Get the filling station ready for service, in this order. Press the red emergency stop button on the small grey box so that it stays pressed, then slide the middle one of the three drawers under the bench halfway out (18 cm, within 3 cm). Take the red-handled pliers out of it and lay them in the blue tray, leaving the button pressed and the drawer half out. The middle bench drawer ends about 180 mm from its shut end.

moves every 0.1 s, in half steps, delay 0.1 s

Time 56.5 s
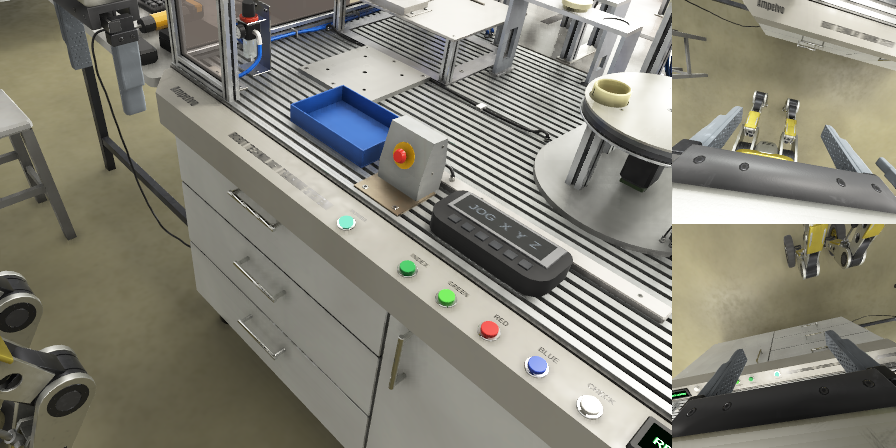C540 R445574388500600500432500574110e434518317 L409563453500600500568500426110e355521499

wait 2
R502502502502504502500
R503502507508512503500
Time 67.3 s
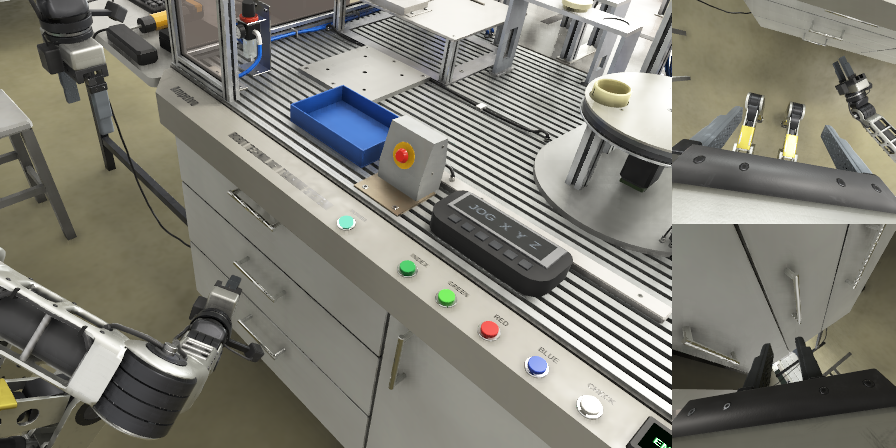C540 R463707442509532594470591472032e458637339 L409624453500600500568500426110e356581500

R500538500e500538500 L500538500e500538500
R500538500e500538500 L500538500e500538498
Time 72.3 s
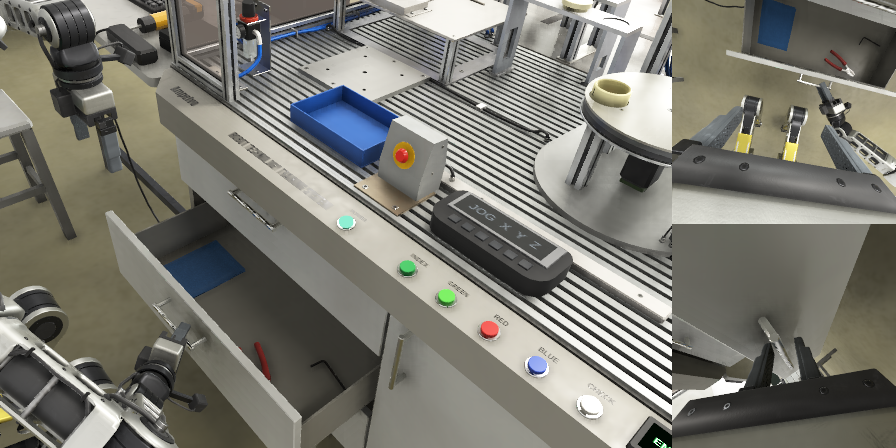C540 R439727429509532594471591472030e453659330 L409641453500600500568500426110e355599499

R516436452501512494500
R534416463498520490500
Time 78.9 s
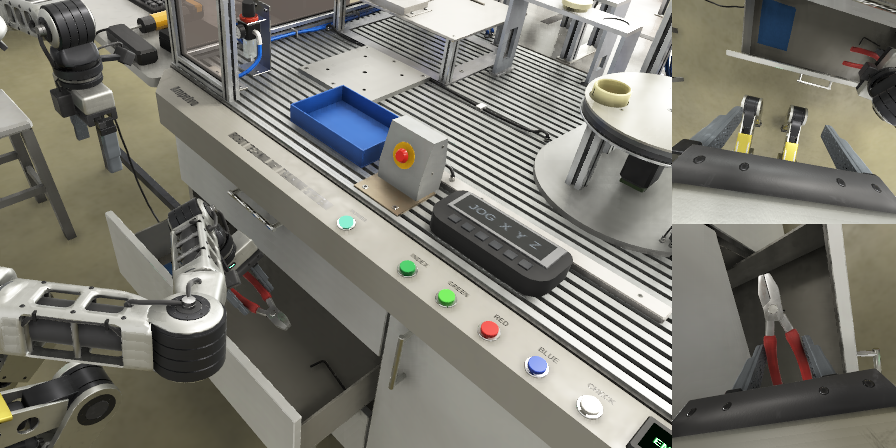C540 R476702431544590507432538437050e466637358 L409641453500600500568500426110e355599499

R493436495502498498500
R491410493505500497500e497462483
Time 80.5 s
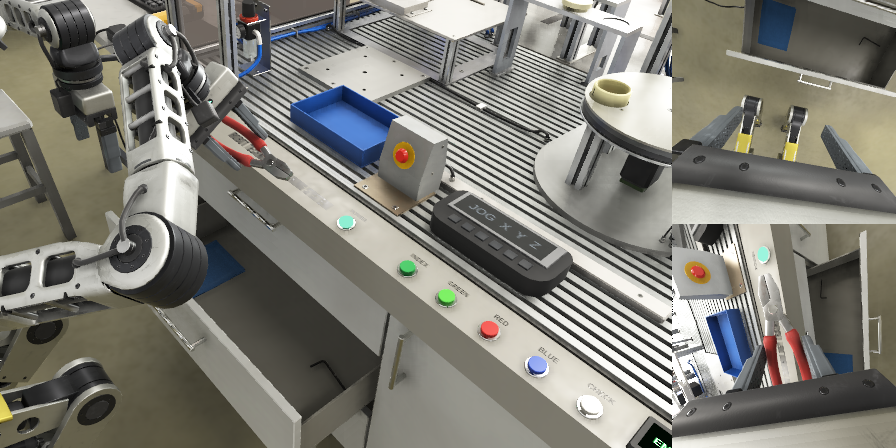C540 R478620438554581523442556441050e460606361 L409641453500600500568500426110e355599499

R569482578507498493500
R574498580507498495500e497496560
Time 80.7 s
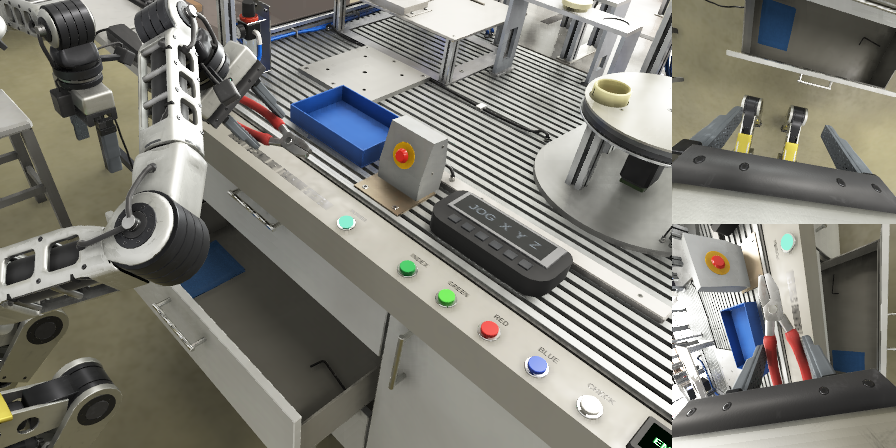C540 R483618445555580525443558442050e460605365 L409641453500600500568500426110e355599499

R574504580505498495500
R574504580505498493500
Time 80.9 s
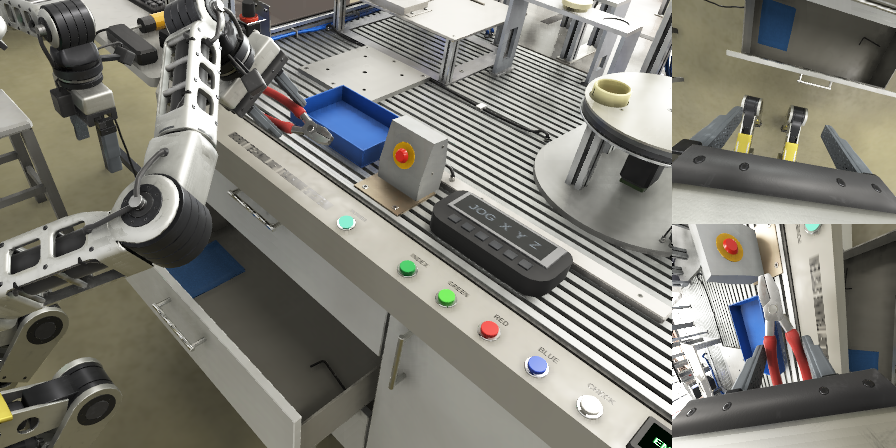C540 R493618456556579527444560442050e459605375 L409641453500600500568500426110e355599499

R572504580507498493500
R573504578
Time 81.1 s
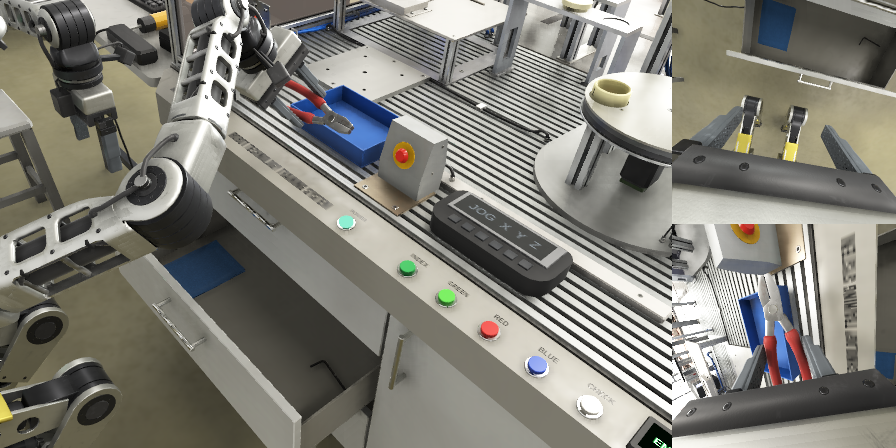C540 R500618464557577529446562443050e458606383 L409641453500600500568500426110e355599499

R569504578505498495500
R560504568505498495500
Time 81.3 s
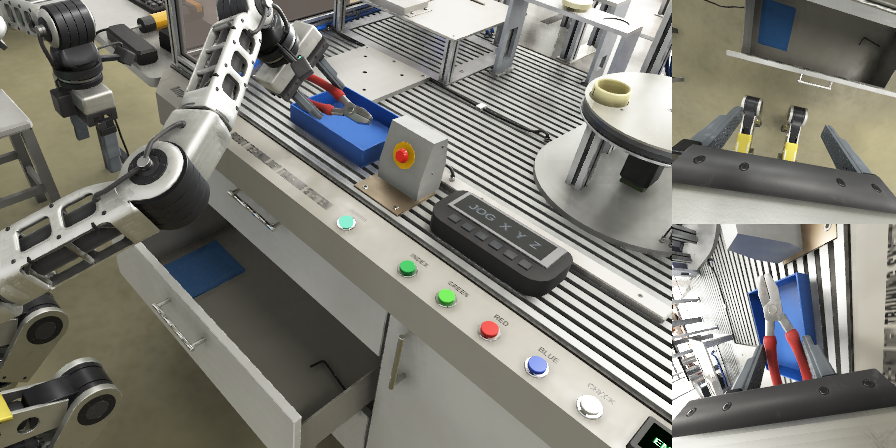C540 R506619471557576530446562444050e456606388 L409641453500600500568500426110e355599499

R549502552505500495500
R530500531
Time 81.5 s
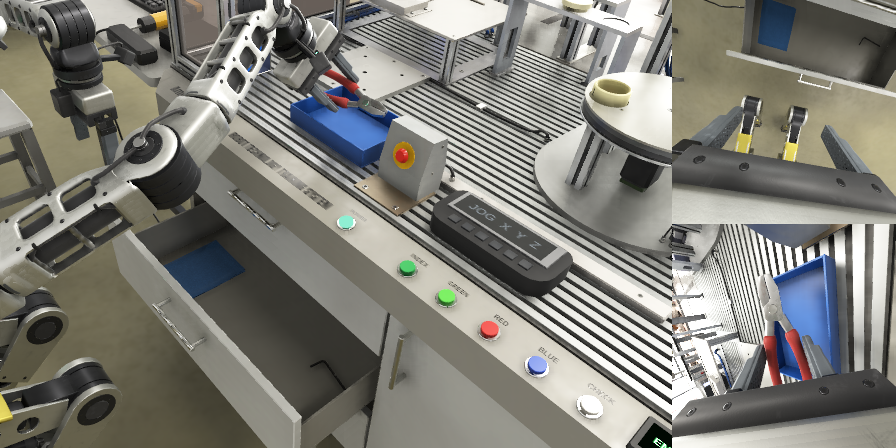C540 R512619477558575532447564444050e452607399 L409641453500600500568500426110e355599499

hold
hold
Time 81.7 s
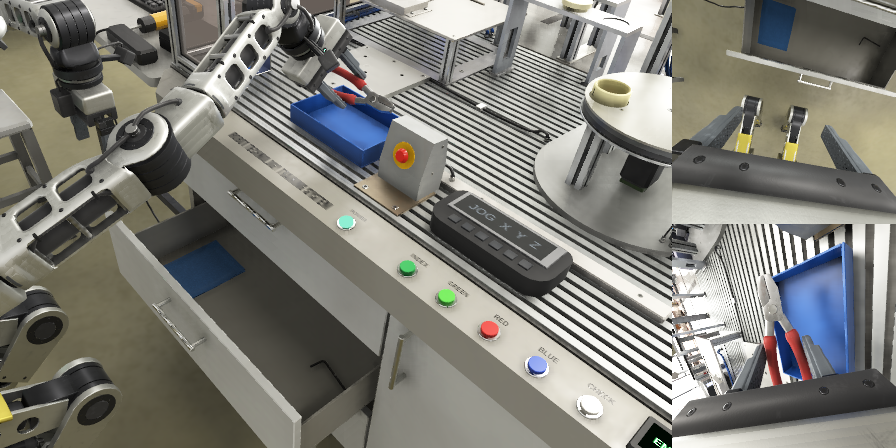C540 R514619480559574532448565445050e447607406 L409641453500600500568500426110e355599499

hold
R506522503500498498500
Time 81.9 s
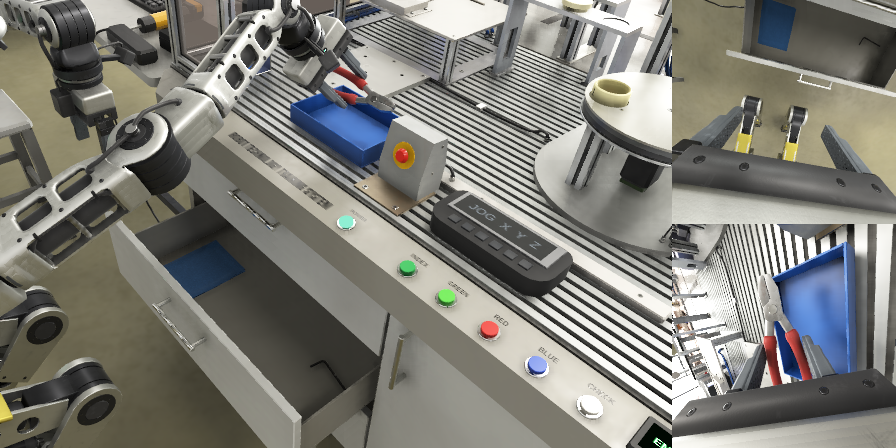C540 R514619480559574532448565445050e447607406 L409641453500600500568500426110e355599499

R512544504498498498500
R512548504498498498500
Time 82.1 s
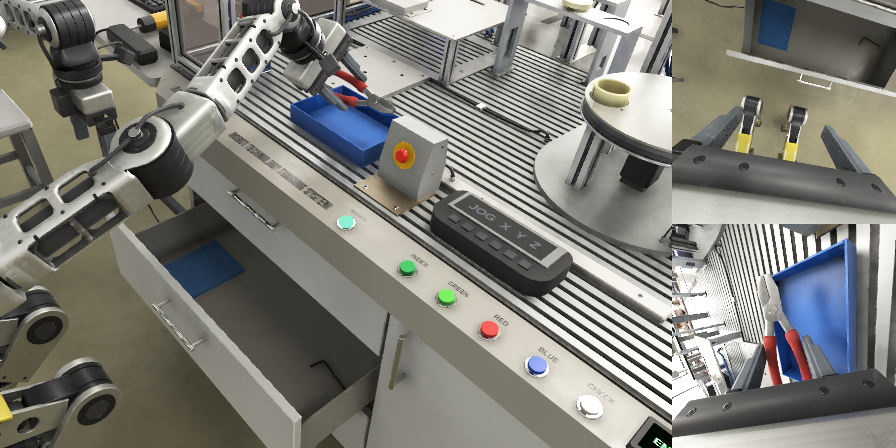C540 R516624481559574532449565444050e449609405 L409641453500600500568500426110e355599499

R505536505
R502532500
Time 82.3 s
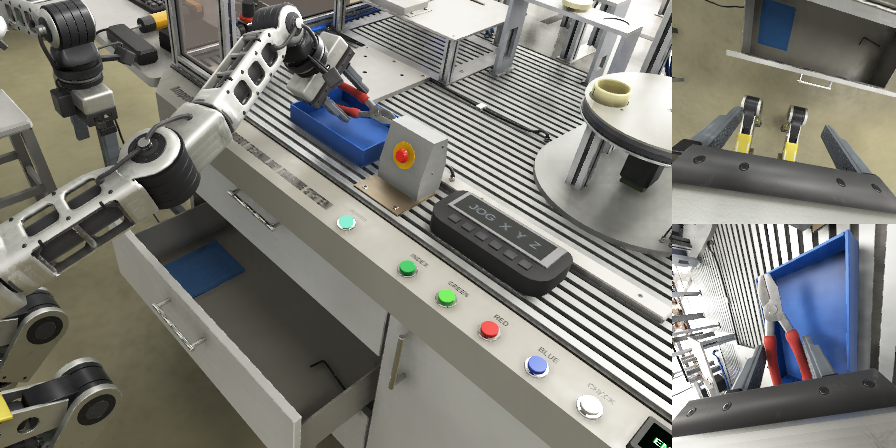C540 R516627481560573533450566444050e450611404 L409641453500600500568500426110e355599499

R500530500e512506488
R500516498
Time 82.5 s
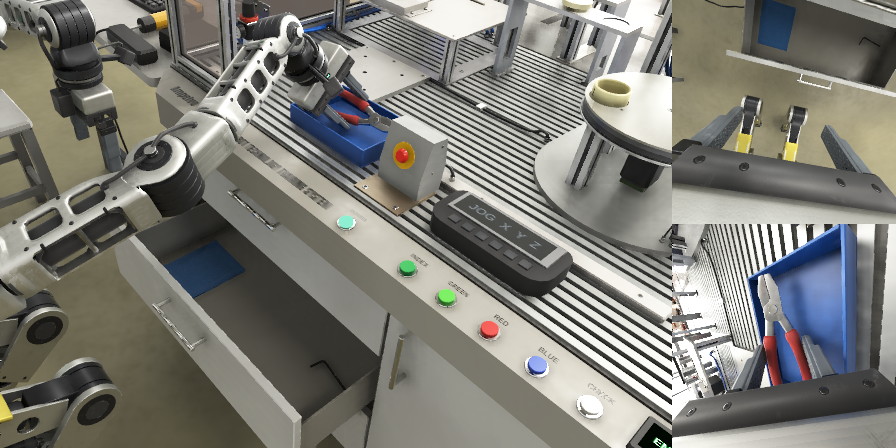C540 R516631481559574533450566444050e452613403 L409641453500600500568500426110e355599499

hold
R500504500
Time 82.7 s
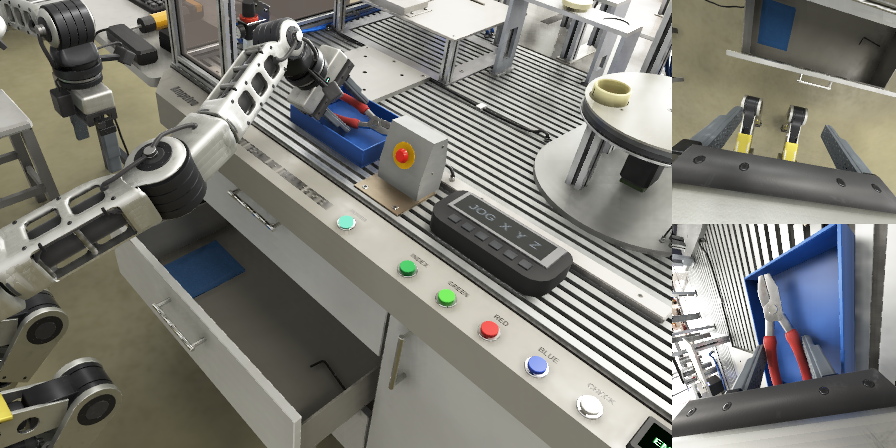C540 R516632481560573533450566444050e453613401 L409641453500600500568500426110e355599499

hold
hold
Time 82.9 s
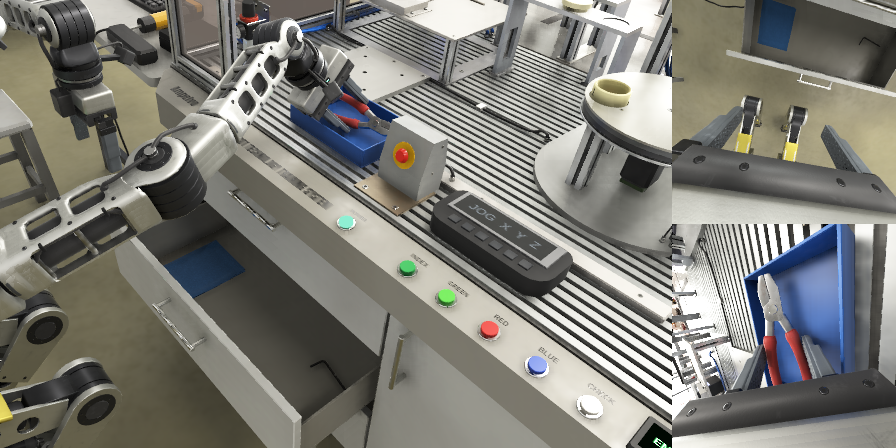C540 R516632481560573533450566444050e453613401 L409641453500600500568500426110e355599499

R502500502
R503498505498500500515
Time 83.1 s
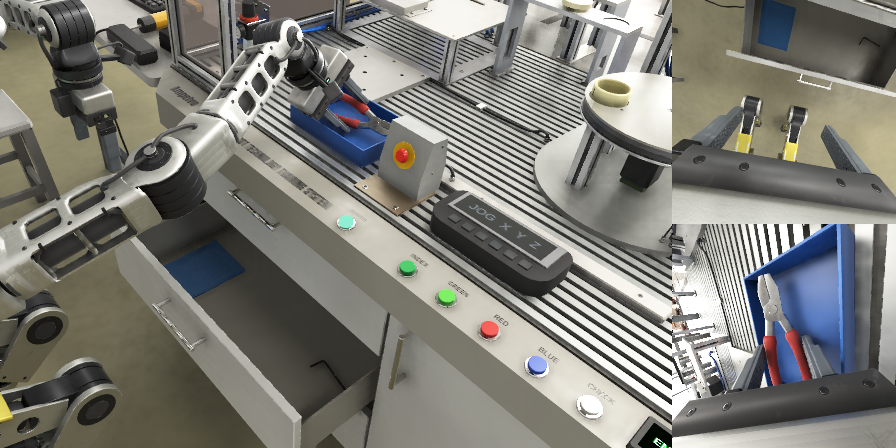C540 R516632481559574533450566444050e452613402 L409641453500600500568500426110e355599499

R503498505500500500511
hold
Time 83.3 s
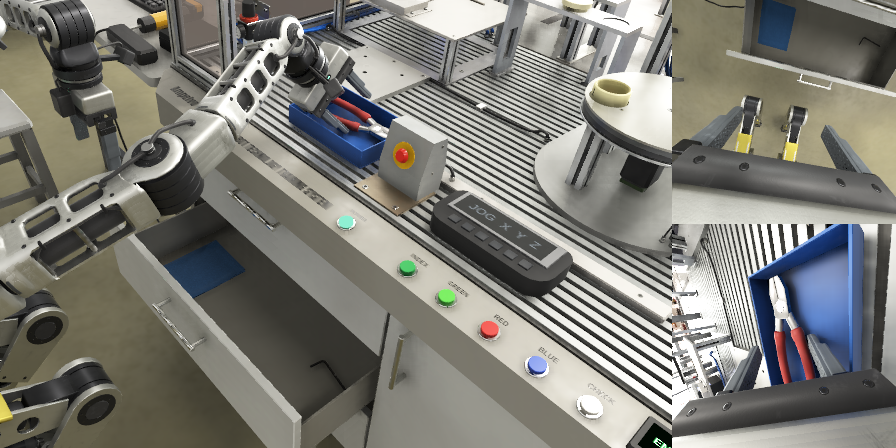C540 R516631482559574532450566444061e451612403 L409640453500600500568500426110e355599499

hold
R502506500
hold
R500502498
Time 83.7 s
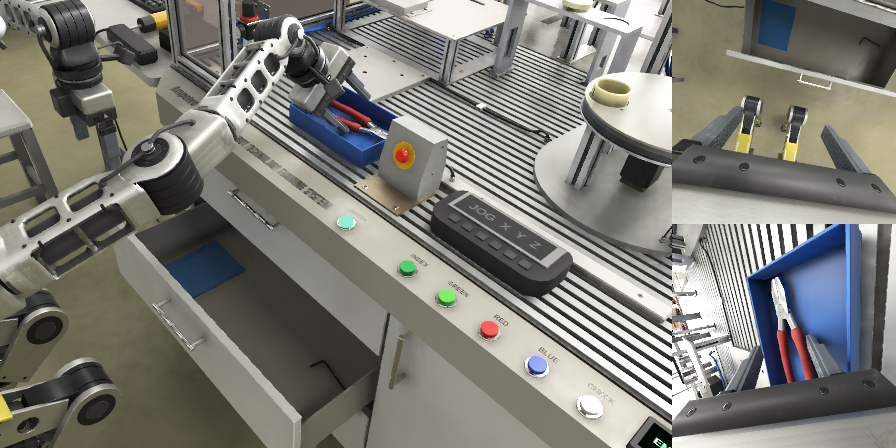C540 R516631482559573533450566444061e452612403 L409641453500600500568500426110e355599499

R493484493
R482462483
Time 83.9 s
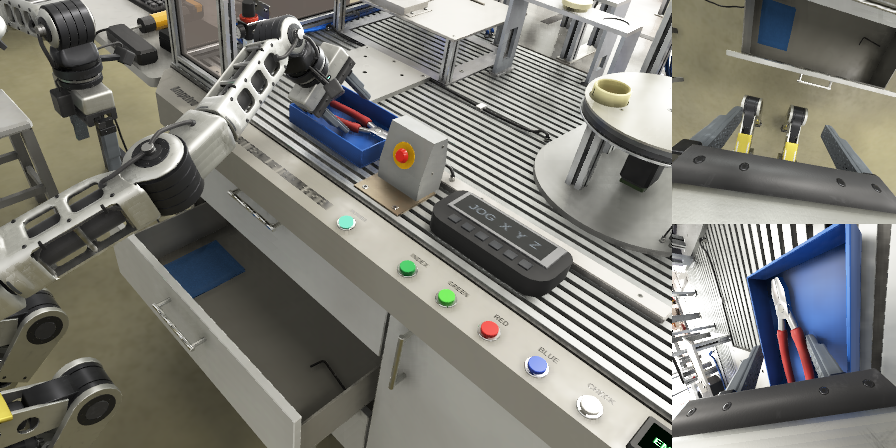C540 R516630481559574533450566444061e452612402 L409641453500600500568500426110e355599499

R473444476
R468440473
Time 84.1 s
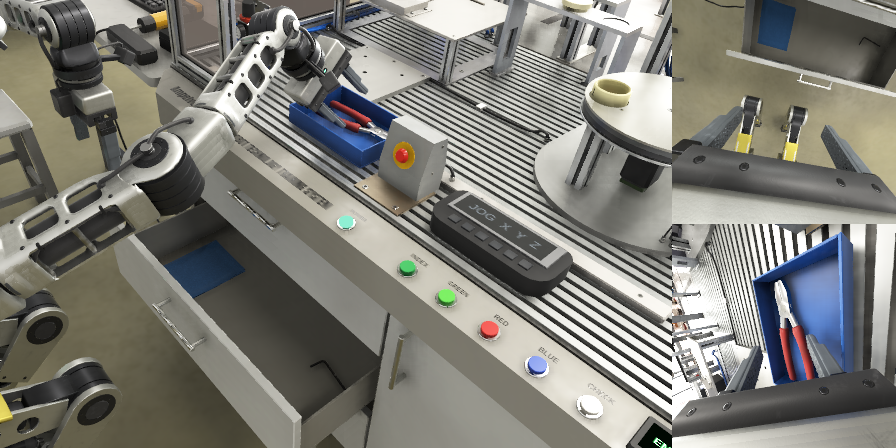C540 R514626479559573533450566444061e452610401 L409641453500600500568500426110e355599499

R461446466
R452454456500500500540
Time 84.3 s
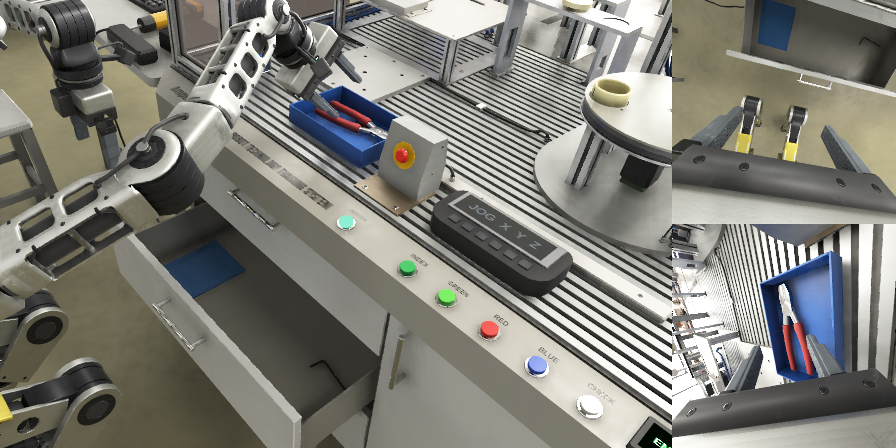C540 R509618475560573533450566444061e454606395 L409641453500600500568500426110e355599499

R440466444500500500540
R431476439498500500540e516482426
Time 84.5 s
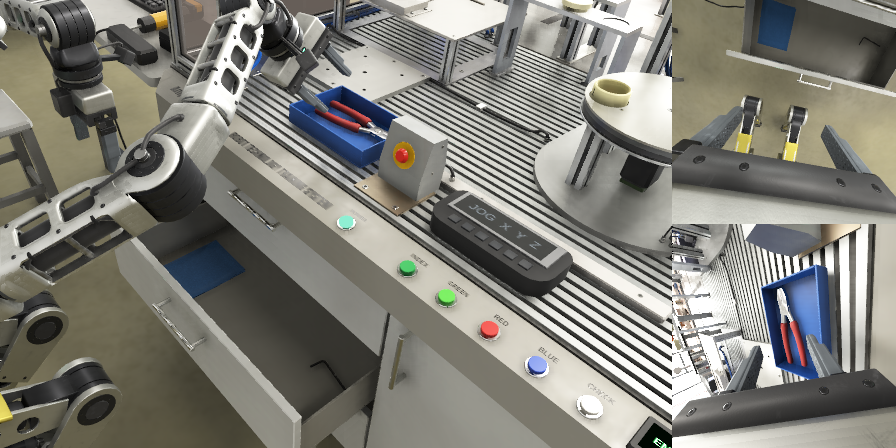C540 R505615471560573533450566444075e455605391 L409641453500600500568500426110e355599499

R427480436498500502520
R429482436
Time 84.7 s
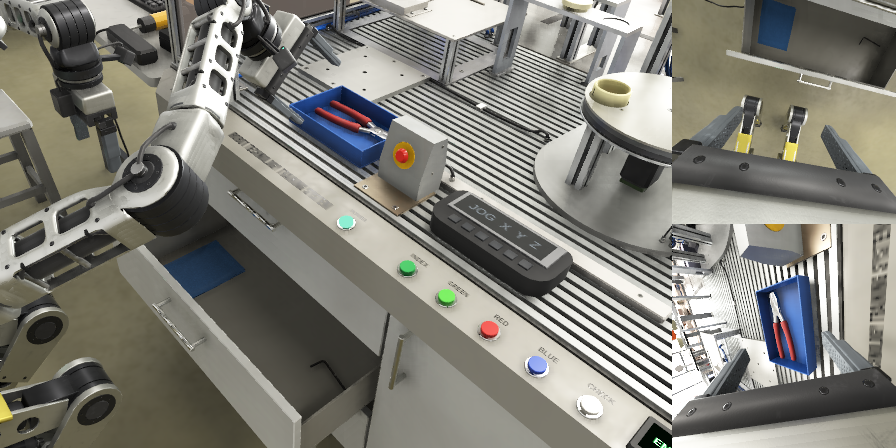C540 R495612462560573533450566444110e457603379 L409641453500600500568500426110e355599499

R442486446500500502500
R456490459
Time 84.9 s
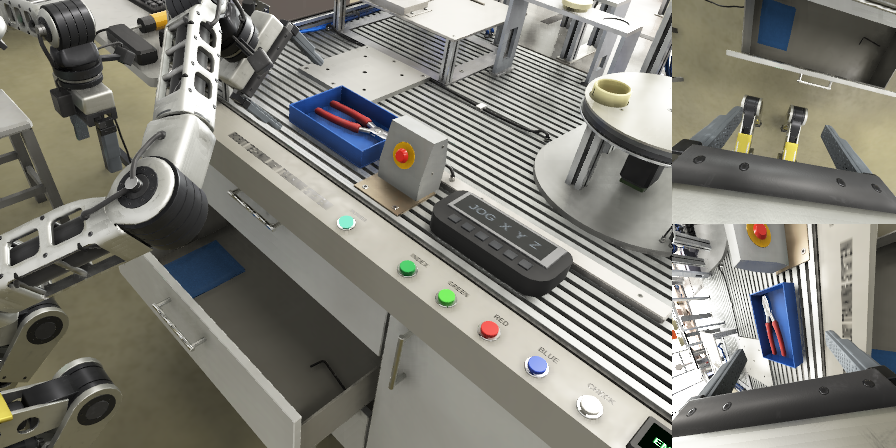C540 R490610457560573533450566444110e458602376 L409641453500600500568500426110e355599499

R475494478
R491498493
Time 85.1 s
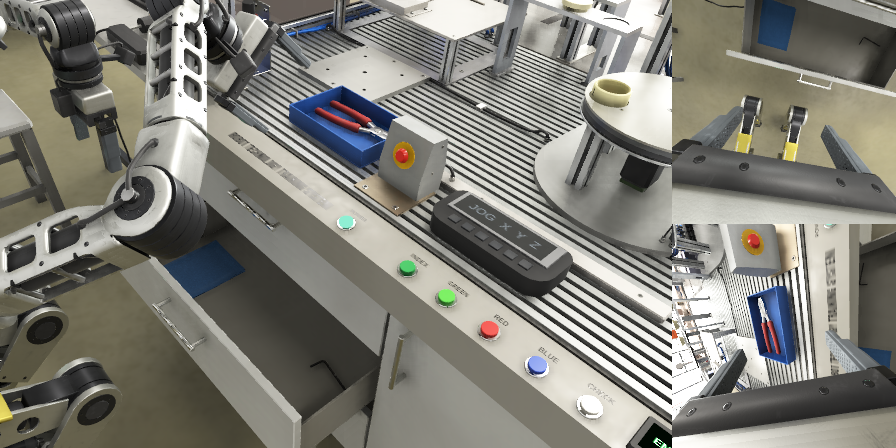C540 R486609453560573533450566444110e458602371 L409641453500600500568500426110e355599499

hold
hold
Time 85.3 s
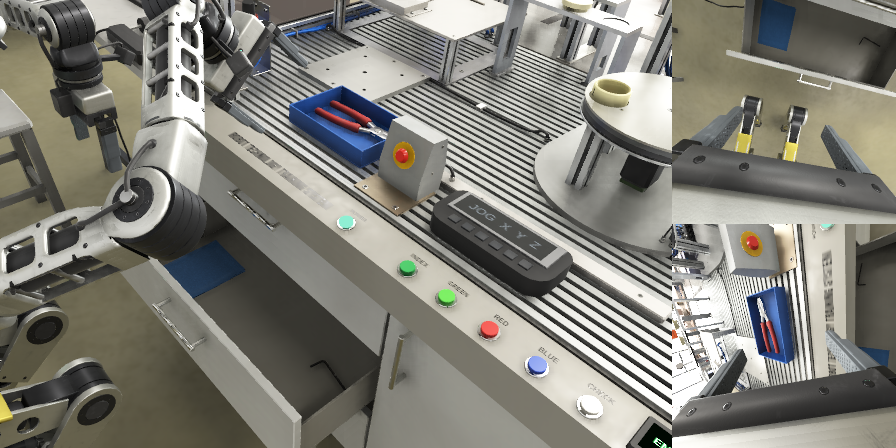C540 R486609453560573533450566444110e458602371 L409641453500600500568500426110e355599499

hold
hold
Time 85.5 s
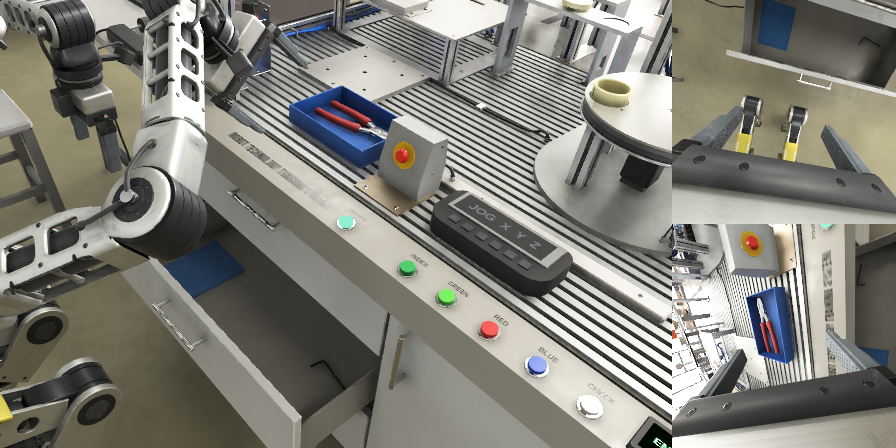C540 R486609453559574532450566444110e458602371 L409641453500600500568500426110e355599499

hold
hold
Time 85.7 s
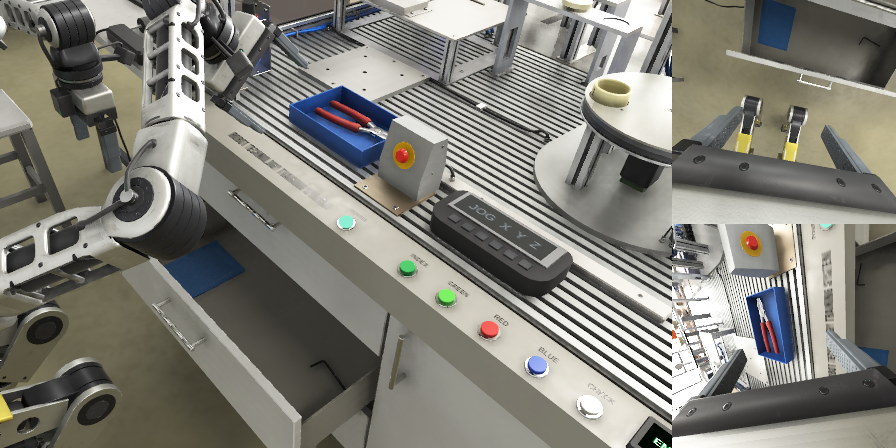C540 R486609453559574532450565444110e458602371 L409641453500600500568500426110e355599499

hold
hold
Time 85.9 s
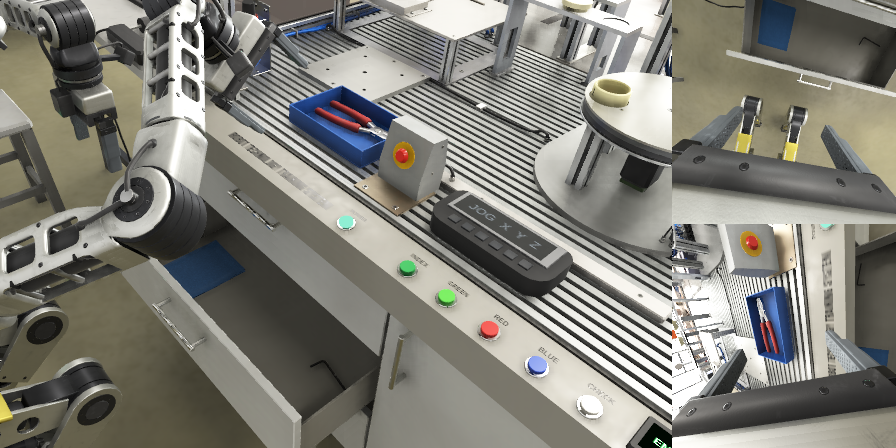C540 R486609453559574532450565443110e458602371 L409641453500600500568500426110e355599499

done
